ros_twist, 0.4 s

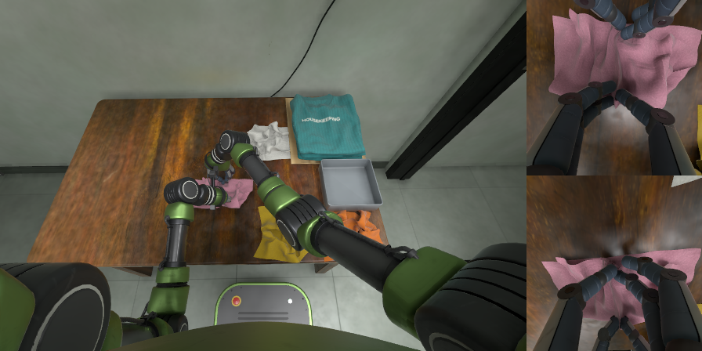R 559 165 29, -4 2 -100, 0 -100 -2, 0, tips 0 -5 145, 12 18 145, -12 6 149. L 460 166 45, 31 5 -95, 1 -100 -5, 0, tips 0 11 146, 12 -6 147, -12 -6 147. Base. Head 0 60. Camera 100 1 859, 50 0 -87, 0 -100 0

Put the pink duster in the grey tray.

right_twist: {linear: {x: 0.000, y: 0.000, z: -0.017}, angular: {x: 0.03, y: 0.01, z: -0.01}}
right_gripper: {position: 0.000}
right_thumb: {thumb_x: 0.000, thumb_y: 0.000, thumb_z: 0.000}
right_index: {index_x: 0.000, index_y: 0.000, index_z: 0.000}
right_middle: {middle_x: 0.000, middle_y: 0.000, middle_z: 0.000}
left_twist: {linear: {x: 0.002, y: -0.001, z: -0.005}, angular: {x: 0.00, y: 0.00, z: 0.00}}
left_gripper: {position: 0.000}
left_thumb: {thumb_x: 0.000, thumb_y: 0.000, thumb_z: 0.000}
left_index: {index_x: 0.000, index_y: 0.000, index_z: 0.000}
left_middle: {middle_x: 0.000, middle_y: 0.000, middle_z: 0.000}
cmd_vel: {linear: {x: 0.000, y: 0.000}, angular: {z: 0.000}}
head: {pan: 0.00, tilt: 0.00}
